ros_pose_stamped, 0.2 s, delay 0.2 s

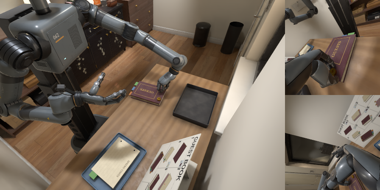R 430 -171 364, 41 89 21, 87 -31 -38, 96, tips 17 -13 122, 29 106 123, 6 107 125, -18 107 121. L 588 167 46, 2 0 -100, 70 71 1, 28, tips 17 -24 124, 25 -68 125, 6 -69 125, -13 -40 66. Camera 712 -590 812, -23 64 -73, 95 29 -5
right_pose: {position: {x: 0.4296, y: -0.1711, z: 0.3637}, orientation: {x: -0.586, y: -0.229, z: -0.559, w: 0.540}}
right_gripper: {position: 0.0960}
right_thumb: {thumb_x: 0.0168, thumb_y: -0.0127, thumb_z: 0.1219}
right_index: {index_x: 0.0291, index_y: 0.1060, index_z: 0.1235}
right_middle: {middle_x: 0.0056, middle_y: 0.1070, middle_z: 0.1246}
right_ring: {ring_x: -0.0180, ring_y: 0.1068, ring_z: 0.1211}
left_pose: {position: {x: 0.5881, y: 0.1670, z: 0.0461}, orientation: {x: 0.379, y: 0.925, z: 0.004, w: 0.009}}
left_gripper: {position: 0.0277}
left_thumb: {thumb_x: 0.0166, thumb_y: -0.0243, thumb_z: 0.1237}
left_index: {index_x: 0.0254, index_y: -0.0682, index_z: 0.1250}
left_middle: {middle_x: 0.0056, middle_y: -0.0688, middle_z: 0.1248}
left_ring: {ring_x: -0.0131, ring_y: -0.0399, ring_z: 0.0665}

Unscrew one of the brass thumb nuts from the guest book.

right_pose: {position: {x: 0.4294, y: -0.1710, z: 0.3638}, orientation: {x: -0.586, y: -0.229, z: -0.559, w: 0.540}}
left_pose: {position: {x: 0.5902, y: 0.1666, z: 0.0465}, orientation: {x: 0.380, y: 0.925, z: 0.009, w: 0.009}}
left_gripper: {position: 0.0017}
left_thumb: {thumb_x: 0.0183, thumb_y: -0.0447, thumb_z: 0.1193}
left_index: {index_x: 0.0241, index_y: -0.0541, index_z: 0.1221}
left_middle: {middle_x: 0.0056, middle_y: -0.0556, middle_z: 0.1215}
left_ring: {ring_x: -0.0133, ring_y: -0.0401, ring_z: 0.0659}
